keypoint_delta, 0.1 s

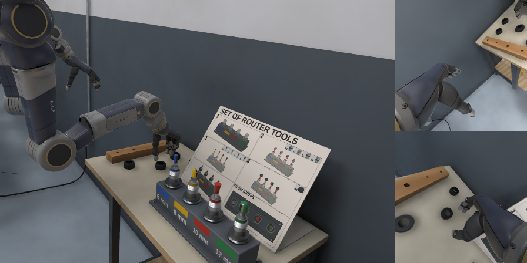R -76 455 988, 0 100 -1, 57 1 82, 55, tips 14 12 125, 24 82 125, 7 82 125, -10 40 66, -22 39 59. L -456 310 1253, 0 100 0, -89 0 -45, 96, tips 15 12 123, 21 -106 124, 4 -106 125, -13 -107 122, -28 -104 102. Base. Camera 529, 4 34 94, 99 -11 0

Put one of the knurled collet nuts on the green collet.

R494517525501500495501500506t500500500i500500500r500500500l500500499 L500500500500500500500500500 B500500500
